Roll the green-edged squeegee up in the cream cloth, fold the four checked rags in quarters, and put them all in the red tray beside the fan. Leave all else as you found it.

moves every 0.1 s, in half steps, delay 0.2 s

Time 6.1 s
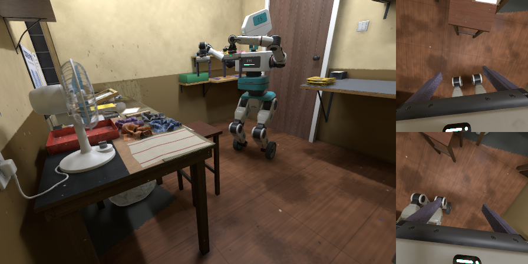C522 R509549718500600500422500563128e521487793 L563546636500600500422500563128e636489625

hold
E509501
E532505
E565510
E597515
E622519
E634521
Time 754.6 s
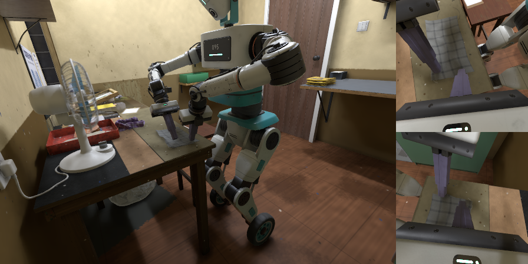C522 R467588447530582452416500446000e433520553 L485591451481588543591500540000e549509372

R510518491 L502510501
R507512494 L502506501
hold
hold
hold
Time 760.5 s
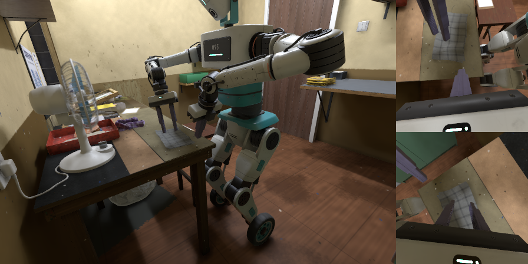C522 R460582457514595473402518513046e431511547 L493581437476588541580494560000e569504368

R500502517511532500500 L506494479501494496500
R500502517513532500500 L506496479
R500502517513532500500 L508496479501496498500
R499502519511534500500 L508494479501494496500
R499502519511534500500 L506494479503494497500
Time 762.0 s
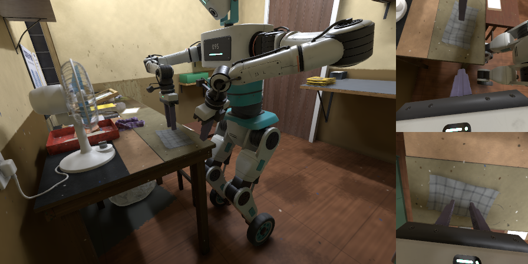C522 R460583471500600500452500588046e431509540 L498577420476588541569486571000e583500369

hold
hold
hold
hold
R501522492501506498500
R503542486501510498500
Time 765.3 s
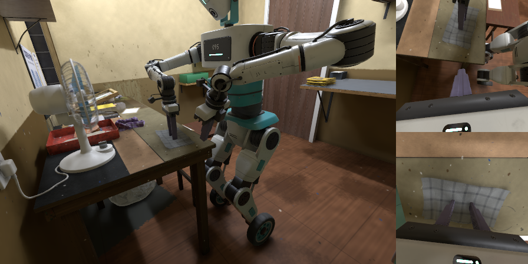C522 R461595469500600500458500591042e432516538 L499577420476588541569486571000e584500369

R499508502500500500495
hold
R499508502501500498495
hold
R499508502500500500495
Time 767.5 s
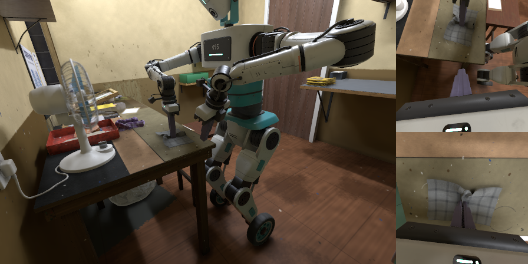C522 R461595469500600500458500591003e432516538 L499577420476588541569486571000e584500369

R499508502
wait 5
R499498502
R499486502
R499472502
R502460501499500497500 L500500500
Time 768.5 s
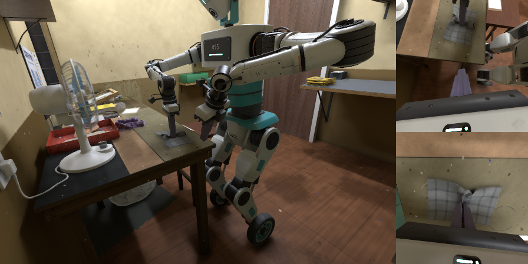C522 R461595469499600501458499591003e432516537 L499577420476588541569486571000e584500369

R500456500
R498456499
R499452502
R499448502
R499446502
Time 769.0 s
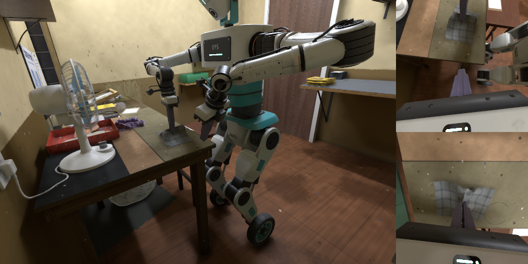C522 R461585469501600500458500591003e431511538 L498577420476588541569486571000e584500369

R499446502
R499446502e497466497
R499450502
R499462508501492498500
R499474515499482497500
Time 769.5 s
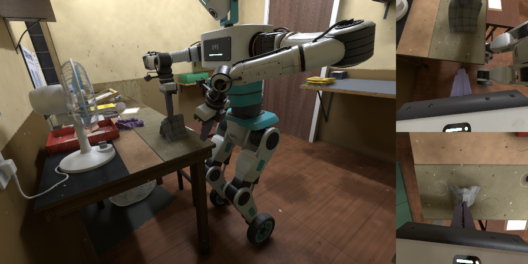C522 R461570470500600500458500591003e430504539 L498577420476588541569486571000e584500369

R500488523497476497500
R503494527498472495500
R503498527500470496500
R503498527500470496500
R502498529498470495500
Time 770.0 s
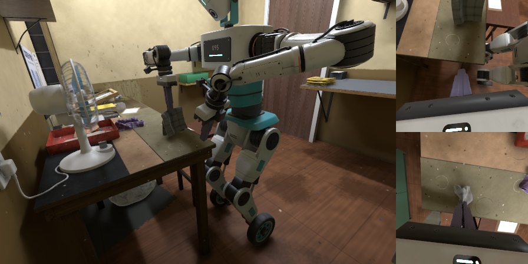C522 R461563475503600499443503582003e430501544 L498577420476588541569486571000e584500369

R502498529498472495500
R503496527498472495500
R503496527500470496500
R502498529500470496500
R502498529498470495500
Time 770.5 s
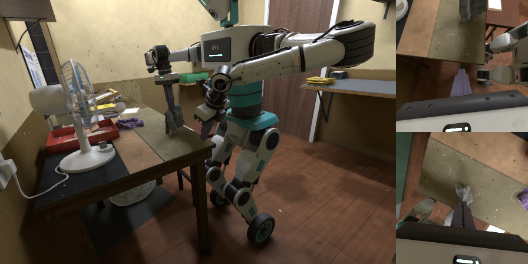C522 R461562482508600498423507563003e430502553 L498577420476588541569486571000e584500369

R503496527498470495500
R503496527500470496500
R502498529500472496500e505494527
R502498529498472495500
R503498531498470495500
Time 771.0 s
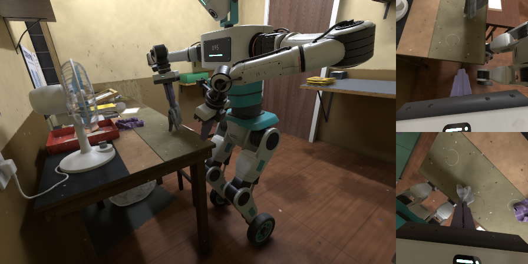C522 R462561490513599500408512539003e431503561 L498577420476588541569486571000e584500369

R505500532498470493500
R508500535499472491500
R509500538499472491500
R511502538501472492500
R511502538502472490500
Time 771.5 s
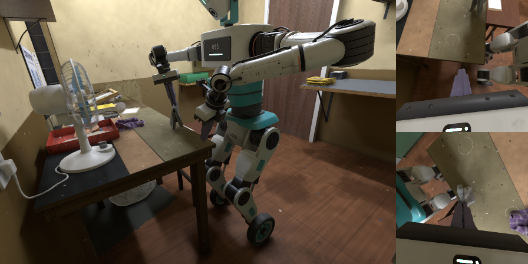C522 R464561498519598502402518512003e433502570 L498577420476588541569486571000e584500369

R511502538500472489500
R509502540500472489500
R509502540502472490500
R509502538502472490500
R511502538500470489500
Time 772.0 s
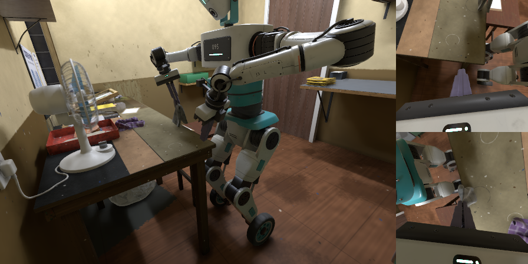C522 R466562509527596507405527486003e436504578 L498577420476588541569486571000e584500369

R510502540500470489500
R509502540499472491500
R507502537501474492500
R508502531501478492500
R505502521500484494500
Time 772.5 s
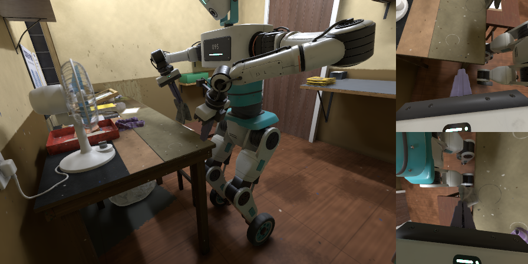C522 R469562520532593515415536461003e439504584 L498577420476588541569486571000e584500369

R503500510
R501500503
hold
hold
hold
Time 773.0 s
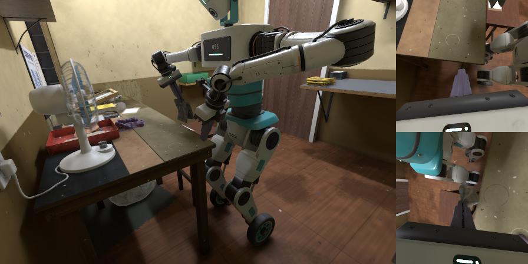C522 R470563525534592520422540451003e440504586 L498577420476588541569486571000e584500369

hold
hold
hold
hold
R500510506500506500500
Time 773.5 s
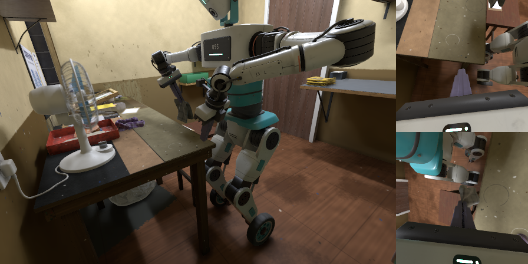C522 R470563525534592520422539451003e440504586 L498577420476588541569486571000e584500369

R500524513502512501500
R501536520504518501500
R500544522504522501500
R498546516502520501500
R496544509503514499500
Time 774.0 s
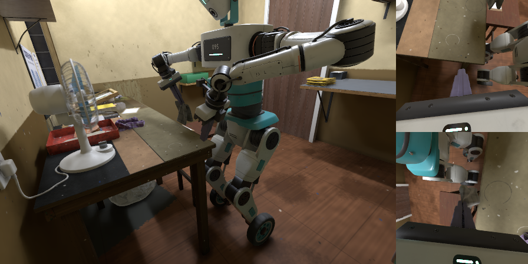C522 R470567527536592518418540458003e443505590 L498577420476588541569486571000e584500369

R496542505503512497500
R496542500501510496500
R496540500501508496500
R493536497501506496500
R489526489501502496500e489508483
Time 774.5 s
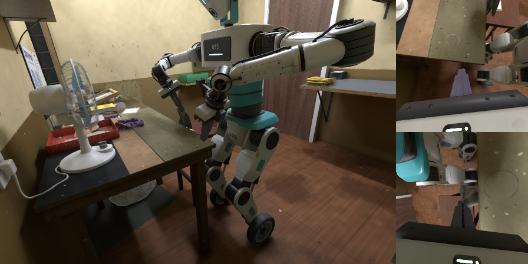C522 R470580530540590515414543471003e446508594 L498577420476588541569486571000e584500369

R486518482501498496500e483506477
R482514478501496496500
R484514479501496496500
R484516479501496496500
R482514478501494498500
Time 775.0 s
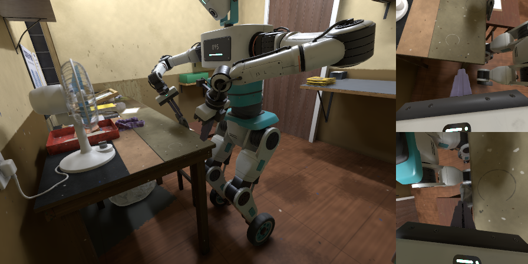C522 R466587527544589516416546473003e443511589 L498577420476588541569486571000e584500369

R481510476499492497500
R481508476498490499500
R481506476497488501500
R479504475499488502500
R477504476500486500500
